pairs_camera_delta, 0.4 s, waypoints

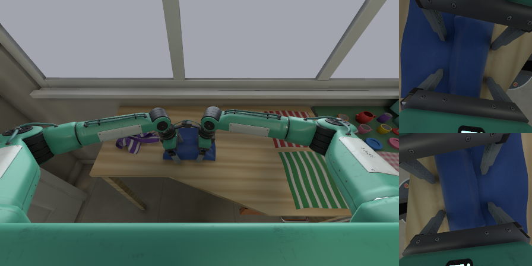R -5 78 748, -25 63 74, -1 -76 65, 107. L -93 81 745, 27 62 73, 0 76 -65, 107. Base. Head 0 52. Camera 1396, 0 -61 -79

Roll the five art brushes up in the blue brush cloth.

R: position x=-1 y=-14 z=+13 rotation rx=-0.4 ry=+0.0 rz=+0.0 grip=+1 | L: position x=-1 y=-15 z=+14 rotation rx=-0.3 ry=-0.1 rz=+0.0 grip=+1 | base forward=+0 left=+0 turn_left=+0.0
